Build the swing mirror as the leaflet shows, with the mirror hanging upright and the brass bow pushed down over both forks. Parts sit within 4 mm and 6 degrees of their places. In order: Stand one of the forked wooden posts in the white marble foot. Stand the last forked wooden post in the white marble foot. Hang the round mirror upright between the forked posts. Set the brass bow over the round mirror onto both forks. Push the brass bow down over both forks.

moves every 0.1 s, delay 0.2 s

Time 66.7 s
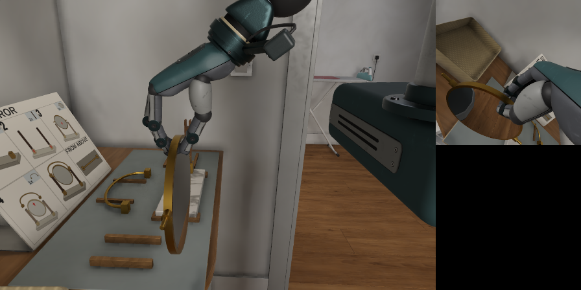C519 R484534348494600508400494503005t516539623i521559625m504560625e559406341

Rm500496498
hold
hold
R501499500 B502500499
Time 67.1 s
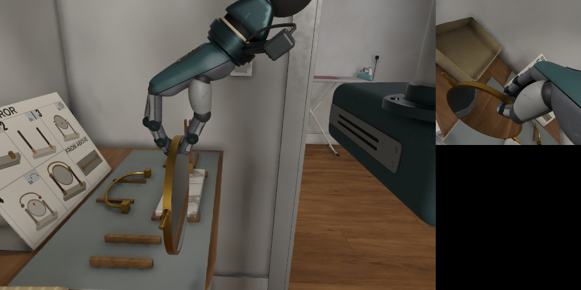C519 R484534348494600508400494503005t516539624i521559625m505559625e559406341

B510500499
B520500500
B531500500
B540500500
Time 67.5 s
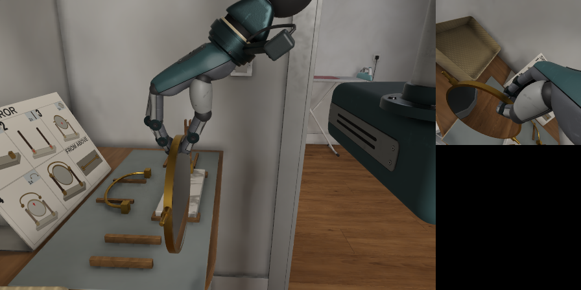C519 R484534350494599508400494503005t516539624i521559625m504559625e559406342

B549500500
B556500501
B561500501
B565500500
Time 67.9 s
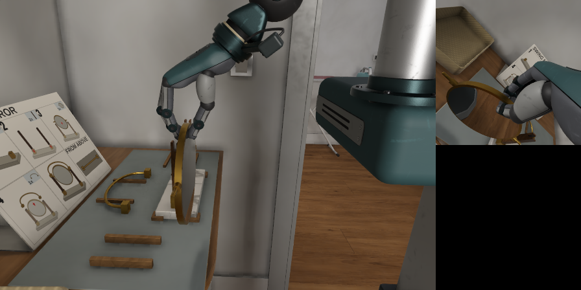C519 R485534369494599508400494503005t516539624i521559625m504559625e559406359

B567500500
B567500500
B566500500
B563500500
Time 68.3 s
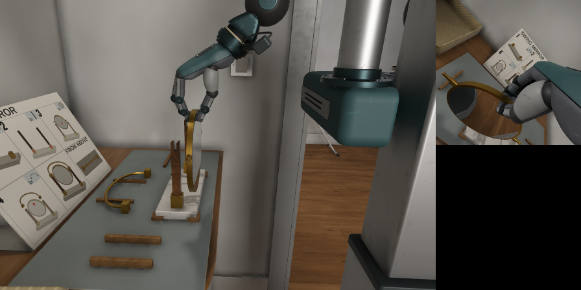C519 R486534397494600508400494503005t516539624i521559625m504559625e561406387

B558500500
B551500500
B543500500
B534500500
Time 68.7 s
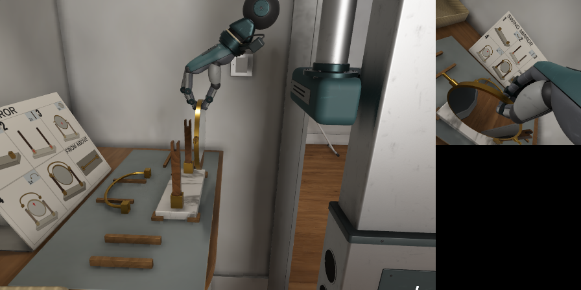C519 R488534424494600508400494503005t516539624i521559625m504559625e562406414

Rt500512495 B525500500
B514500500
hold
hold
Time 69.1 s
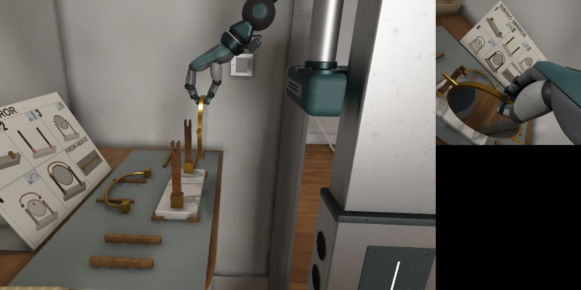C519 R488534437494600508400494503005t516539624i521559625m504559625e563406430

hold
hold
hold
hold
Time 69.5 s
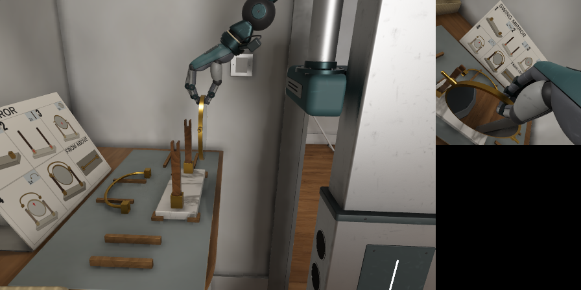C519 R488534437494600508400494503005t516538623i521558625m504559625e563406431

hold
R493498499
R485498498499500500500
R481499497
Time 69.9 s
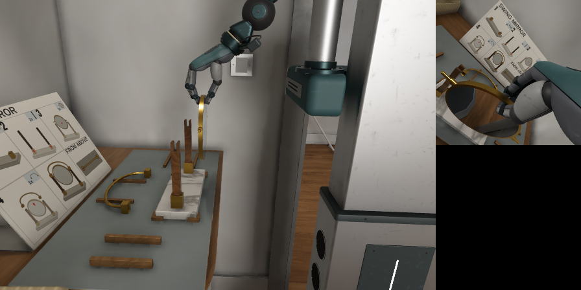C519 R488534437494600508400494503005t516538623i521558625m504559624e563406431

R481499497499500501500
R483500498
R485502499
R487503499
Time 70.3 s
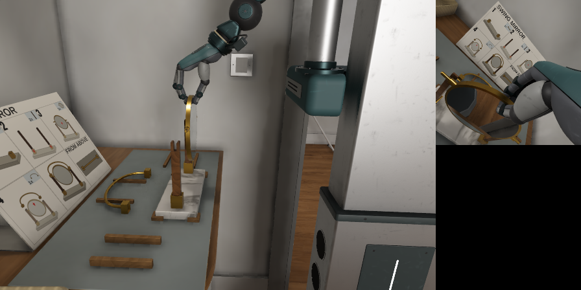C519 R480534436494600507400494503005t516538623i521558625m504559624e559408431

R490502500
R496500500
hold
hold
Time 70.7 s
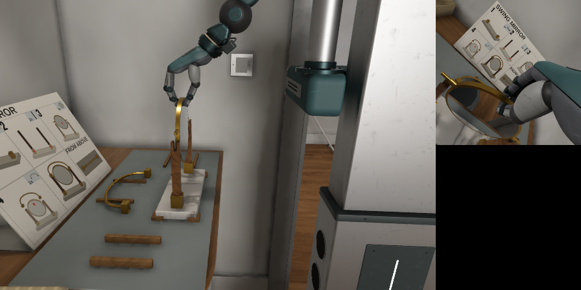C519 R475536436494600507400494503005t516538623i521558625m504559624e554410431

hold
hold
hold
R500498499
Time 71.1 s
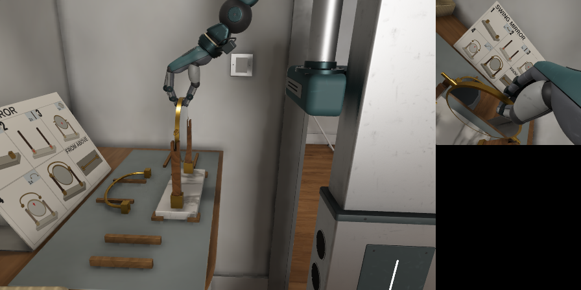C519 R475536436494600507400493503005t516538623i521558625m504559624e554410431

hold
hold
hold
R501499500
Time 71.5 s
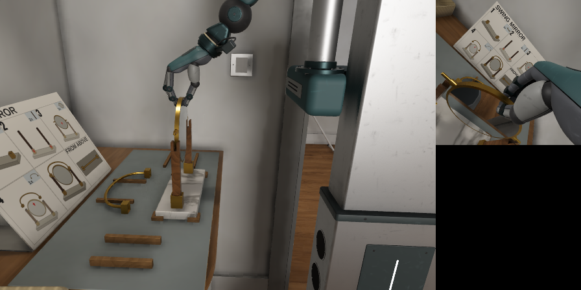C519 R475535436494600506400493503005t516538623i521558625m504559624e554410431

R501500500
R500503500
R500505501500501500500
R500504503
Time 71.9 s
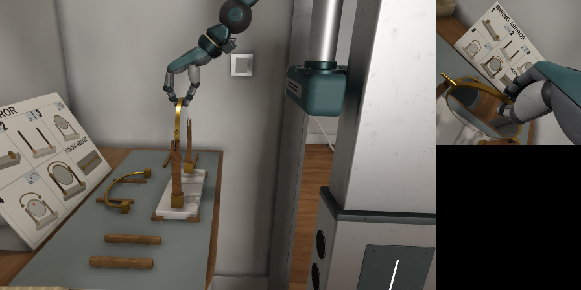C519 R475536436494600506400493503005t516538623i521558625m504559624e554410431

R501501504500501500500
R501500504
R501500503500501500500
hold
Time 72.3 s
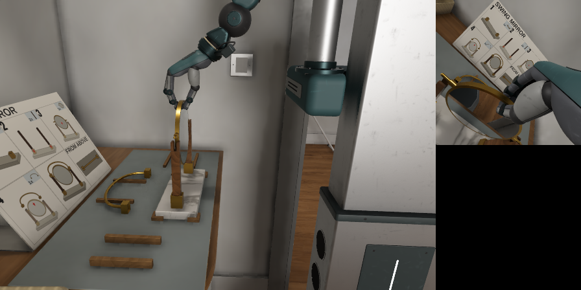C519 R475538437494600506400493504005t516538623i521558625m504559624e552411431

hold
hold
R501503500
R500507500
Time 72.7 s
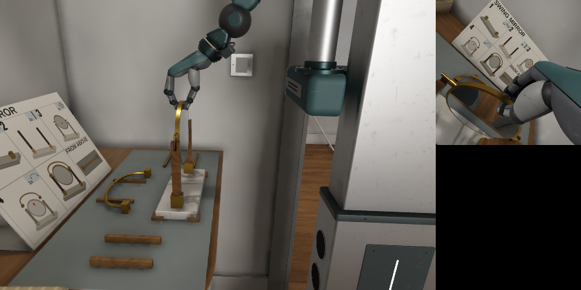C519 R475538438494600506400494505005t516538623i521558625m504559624e551411432

R500508499
R500507498500499500500
R501506497
R501505496500499500500
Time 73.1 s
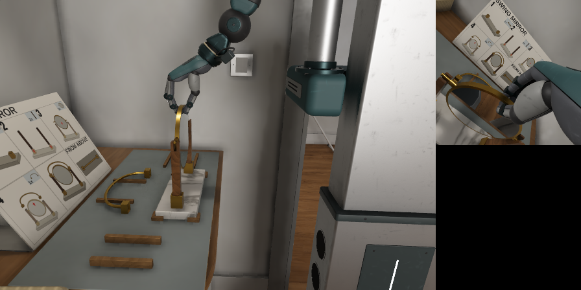C519 R475541438494600506400494505005t516538623i521558625m504559624e549413432

R501503497
hold
hold
hold
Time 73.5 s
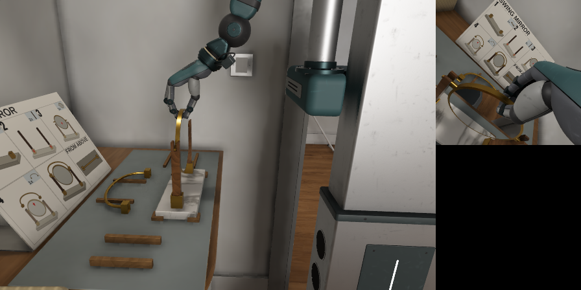C519 R475544437494600506400494503005t516538623i521558625m504559624e547414432

R500498500t500511496i500493498
R500499500t500505498i500497499m500499499
Rt500499500i500501500m500501500
Rt500497500i500503500m500503500
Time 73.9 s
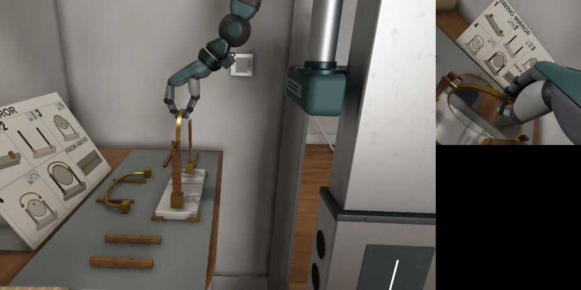C519 R475543437494600506400494503006t516538623i521559625m504559624e547414432

Rt500496500i500504500m500505500
Rt500488500i500509500m500509500
Rm500506501
Rt500492501i500505500m500504501
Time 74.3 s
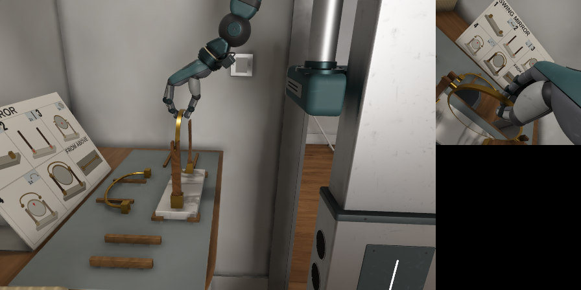C519 R475543437494600506400494503014t516534624i521563625m504563624e547414432

hold
R500492500t500503500i500498500m499500500
R500479500t500509498i500495499m500498499
R492472500500500499500t500504500i500499500m500499500
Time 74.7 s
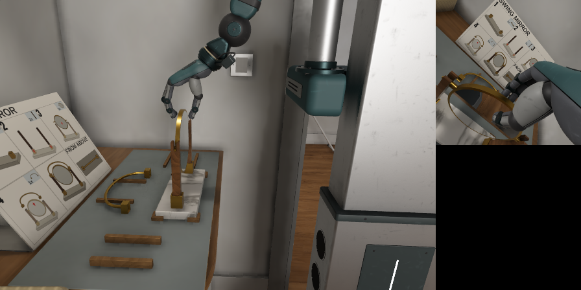C519 R475543437494600506400494503029t515524624i521569625m504569625e547414432

R478472501500500498500t500498500
R463478502499500497500t500496501
R454488503499501496500
R450494504499501496500
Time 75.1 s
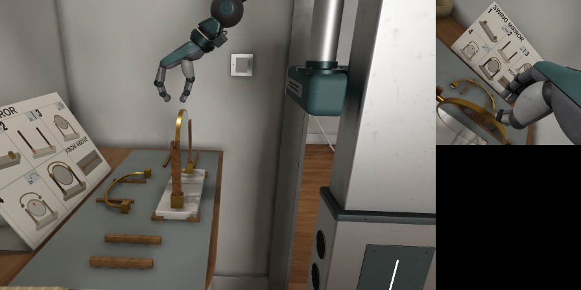C519 R469532437496600506400495503024t515528624i521567625m504568625e553410431

R450496504499501497500
R450498503499501497500
R450502503499500497500
R457514502500500498500
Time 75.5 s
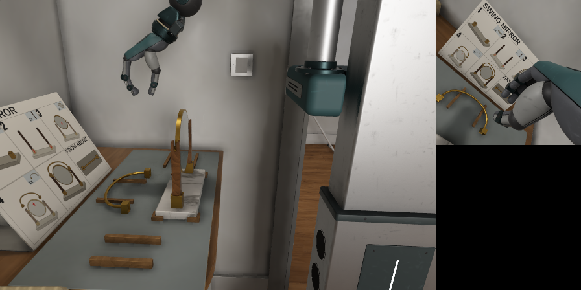C519 R448529439502600504400502505026t515527624i521567625m504568625e543416432

R469531502500500499500
R480543501
R487548500
R490550500
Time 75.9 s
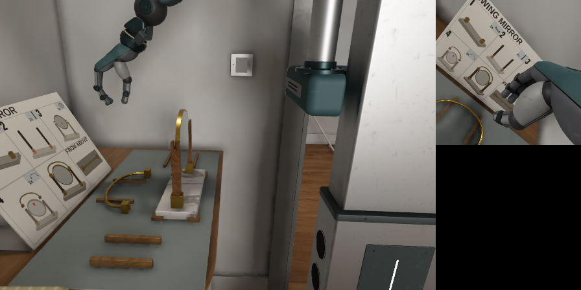C519 R431538440506600503400506505026t515526624i521567625m504568625e529429433

R491551500
R491551500
R491550500
R492549500
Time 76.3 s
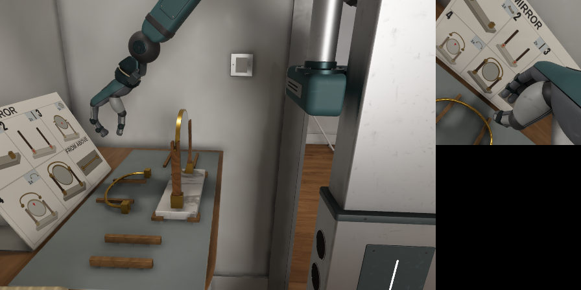C519 R426560440506600503400506505026t515526624i521567625m504568625e518444434

R492547500
R493541500
R494531500
R497518500
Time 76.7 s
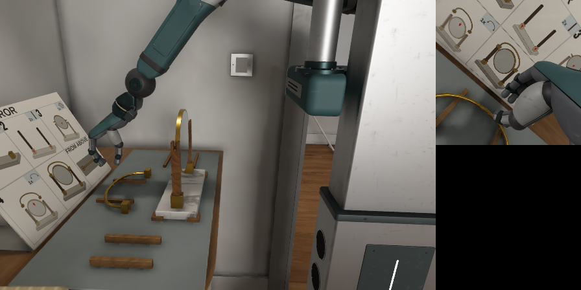C519 R423581440506600503400506505026t515526624i521567625m504568625e510461435

R499507500
hold
R501500500500500500500
hold
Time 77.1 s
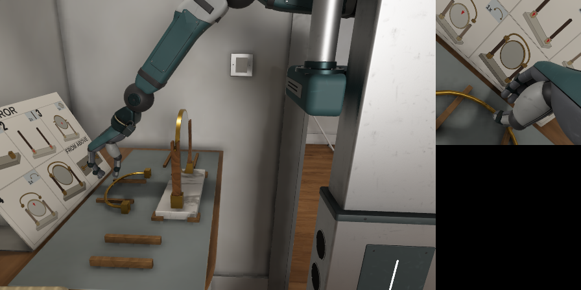C519 R421588441505600503400505505026t515526624i521567625m504568625e508470435

R501506500
R501517499
R501525499
R500524499
R500517500t500505500i500496500m500495500
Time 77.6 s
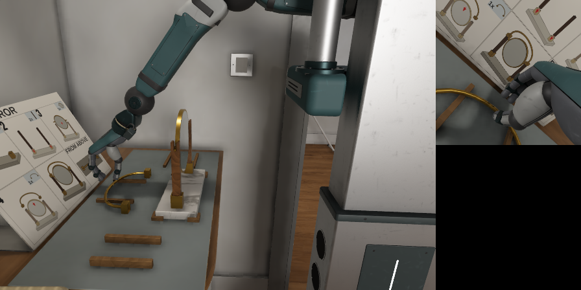C519 R422591440506600503400506505026t515526624i521567625m504568625e507472435

R501507501
Rt500505500i500495500m500495500
R501500501500501500500t500504500i500495500m500495500
R500500501t500504500i500495500m500495500
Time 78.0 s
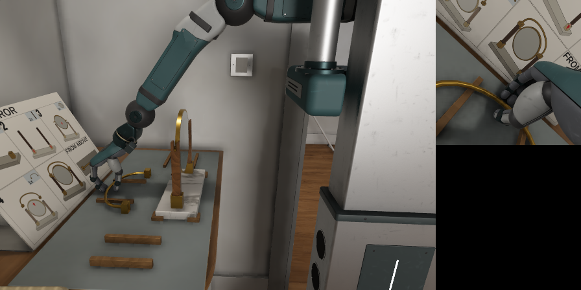C519 R422598440506600503400505505020t515530624i521565625m504564625e506479435

Rt500504500i500495500m500495500
R500500501500500500500t499504500i500495500m500495500
Rt499504500i500495500m500495500
Rt500504500i500495500m500495500
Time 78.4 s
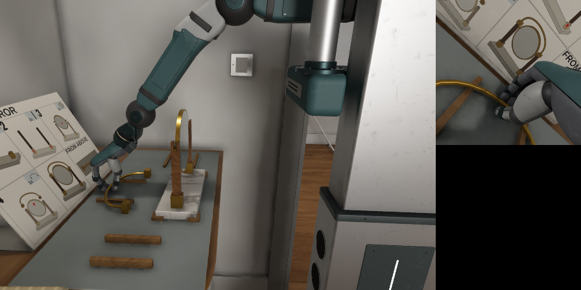C519 R422598441506600503400505505009t516535624i521559625m504558625e506479435

Rt500501500i500494500m500497500
Rt500504499i500498499m500499499
Rt501508497i499497497m500498498
Rt501512496i499495497m500497498
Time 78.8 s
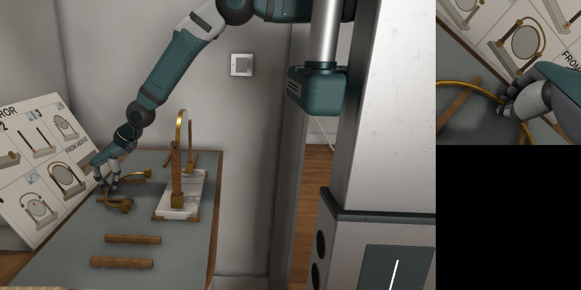C519 R421598441506600503400505505002t515537625i521554626m504554626e506479436

R501495501
R502485501i500494498
R505477502t501506498i500494498m500497499
R508473504500501500500
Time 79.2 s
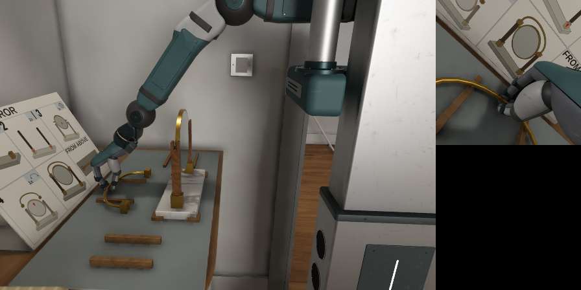C519 R422598441506600503400506505000t515542623i521553625m504552625e507478436

R512473507
R516475509500502500500t501507498m500499500
R519479510500502500500
R520483511500502499500
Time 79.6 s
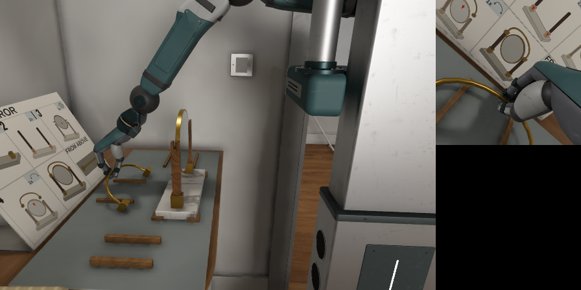C519 R425588443505600503400505507000t515542623i521552625m504551624e509467436

R518485511500502499500i499494498m500499499
R515484509500502500500t501507497
R511480506
R507475504500501499500
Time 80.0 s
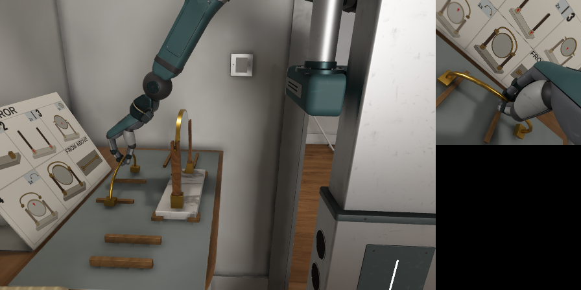C519 R433580447506600503401505510000t515543623i521552625m504551624e512456439

R504469502
R502462500500500500500m501498500
R504456496t501507498
R507452491
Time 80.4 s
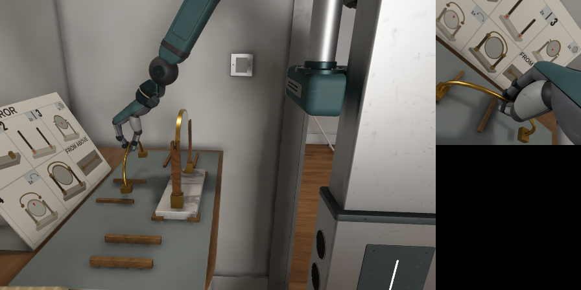C519 R437569448506600503401505511000t515543623i521552625m504551624e517446439

R510451488499499500500
R511451487
R516454487499499499500
R523459488
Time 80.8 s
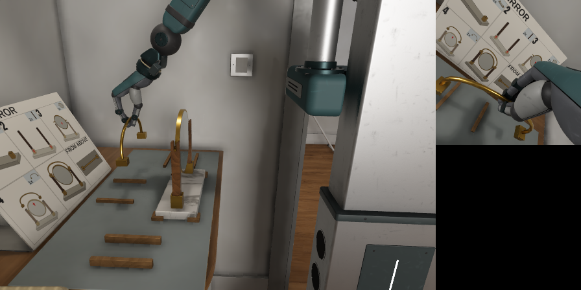C519 R439550445505600502401505510000t515543623i521552625m505550625e526432436

R531468490499500500500
R538479493
R542489496
R542496498
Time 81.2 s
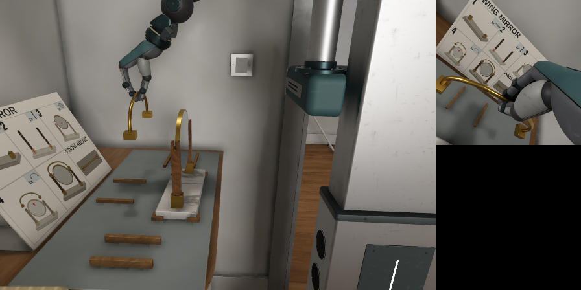C519 R449532440505600501401505510000t515543623i521552625m505550625e540419433

R539500499500501499500
R533501499
R525501500
R517500500
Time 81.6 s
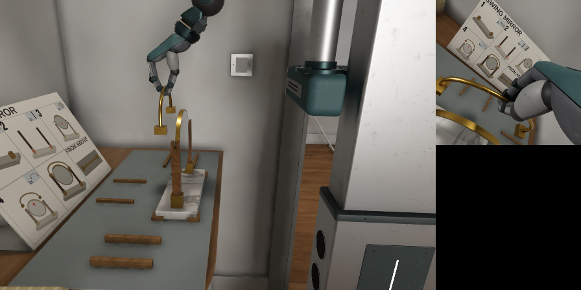C519 R467530438505600501401505510000t515543623i521552625m505550625e552411432

R510500500
hold
hold
hold
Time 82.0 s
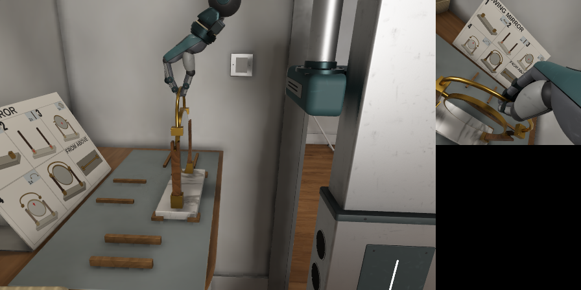C519 R475530438505600501401505511000t515543623i521552625m505550625e557408431

R500500500499501500500
R500501501499503500500
R500502502498504500500
R500502502497504500500
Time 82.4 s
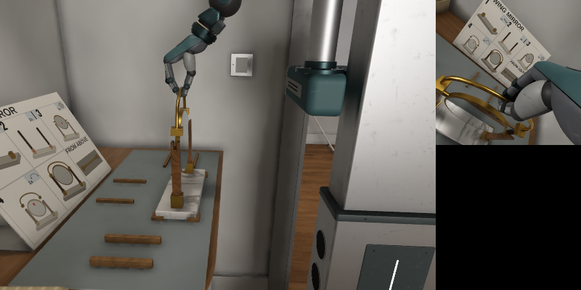C519 R475530438505600500401505511000t515543623i521552625m505550625e557408431

R501501502498504500500
R501501501498503500500
R500502501
R500502500
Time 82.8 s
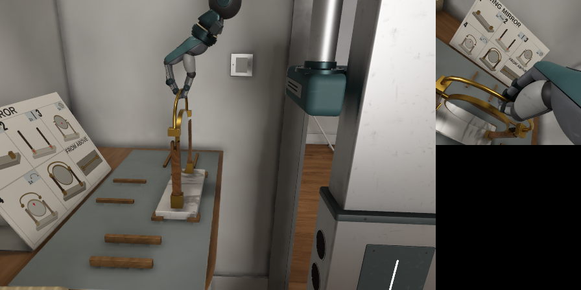C519 R475531439505600497402506517000t515543623i521552625m505550625e557409432

R500501500500500501500
R500501500
R501502500
hold
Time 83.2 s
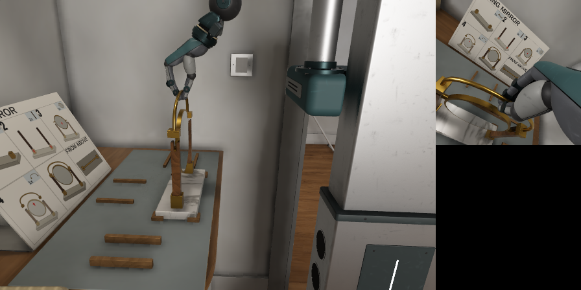C519 R475532439505600496402505518000t515543623i521552625m505550625e556409432

R500501500
hold
hold
hold
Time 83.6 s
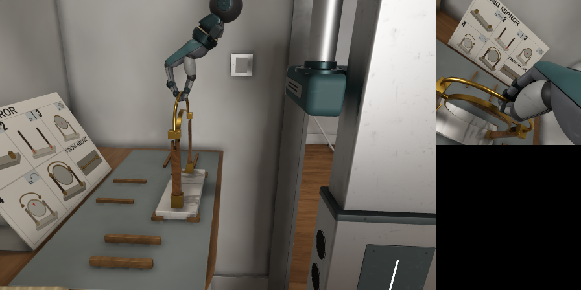C519 R475533439504600496402505518000t515543623i521552625m505550625e555409432

R501501500
R501504500501499500500
R501506500
R501507500
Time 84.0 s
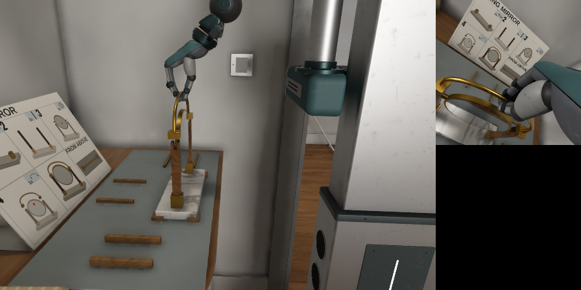C519 R475533439504600496402505518000t515543623i521552625m505550625e555409432

R500508499
R500508499
R500505499500500500500
hold
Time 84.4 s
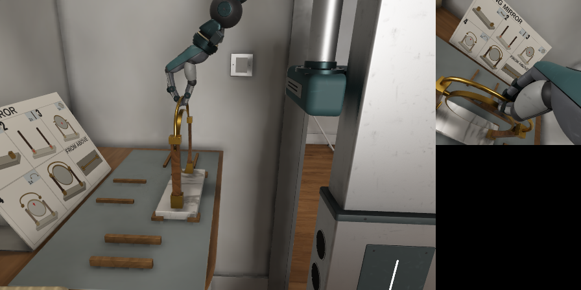C519 R475536439505600497402505517000t515543623i521552625m505550625e553411432

hold
Rt501505498i500496498m500501499
R500499500t501500500i500499500m500502500
Rt500491501i500507501m500509501
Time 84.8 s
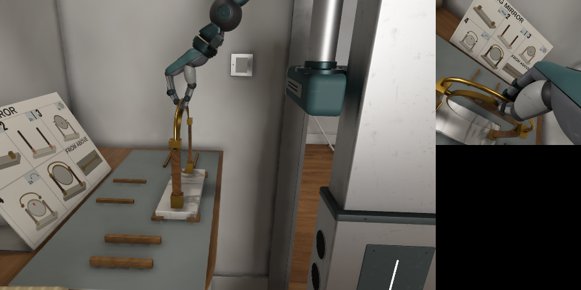C519 R475538438505600497402505517000t515543623i521552625m505550625e551411432

Rt500487501i500512500m500509500
Rm500511501
hold
hold
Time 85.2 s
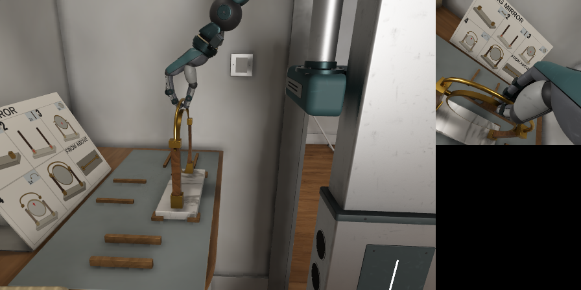C519 R475537438505600497402505517007t515536624i521558625m505558625e552411432

R499494500
R498488500
R499482500
R500480500t500505500i500496500m499494499
